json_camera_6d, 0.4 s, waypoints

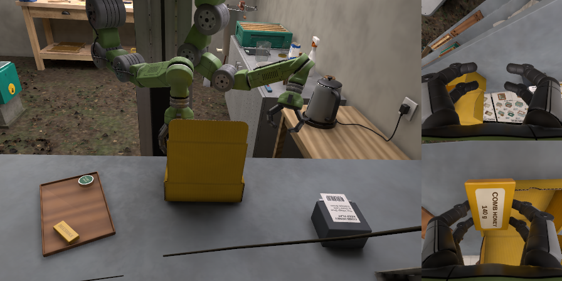R -108 26 983, -6 91 41, 100 3 7, 64, tips 19 -41 146, 18 39 146, -18 39 146, -18 -41 147. L 270 -37 1111, -27 96 8, 90 28 -34, 46, tips 18 31 130, 18 -31 131, -18 -31 131, -18 31 131. Base. Camera 674, 6 -84 -54
{"right": {"position": [-0.108, 0.026, 0.983], "rotation": [-0.049, -0.415, 0.908, 0.997, 0.035, 0.070], "gripper": 0.064, "thumb": [0.019, -0.041, 0.146], "index": [0.018, 0.039, 0.146], "middle": [-0.018, 0.039, 0.146], "ring": [-0.018, -0.041, 0.147]}, "left": {"position": [0.270, -0.037, 1.111], "rotation": [0.351, 0.024, 0.936, 0.895, 0.284, -0.343], "gripper": 0.046, "thumb": [0.018, 0.031, 0.130], "index": [0.018, -0.031, 0.131], "middle": [-0.018, -0.031, 0.131], "ring": [-0.018, 0.031, 0.131]}, "base": [0.000, 0.000, 0.000]}

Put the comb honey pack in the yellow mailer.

{"right": {"position": [-0.035, 0.032, 0.979], "rotation": [-0.051, -0.414, 0.909, 0.997, 0.029, 0.069], "gripper": 0.050, "thumb": [0.019, -0.025, 0.144], "index": [0.018, 0.014, 0.141], "middle": [-0.018, 0.014, 0.142], "ring": [-0.018, -0.016, 0.142]}, "left": {"position": [0.270, -0.037, 1.111], "rotation": [0.351, 0.025, 0.936, 0.895, 0.285, -0.343], "gripper": 0.045, "thumb": [0.018, 0.031, 0.130], "index": [0.018, -0.031, 0.131], "middle": [-0.018, -0.032, 0.131], "ring": [-0.018, 0.031, 0.131]}, "base": [0.000, 0.000, 0.000]}
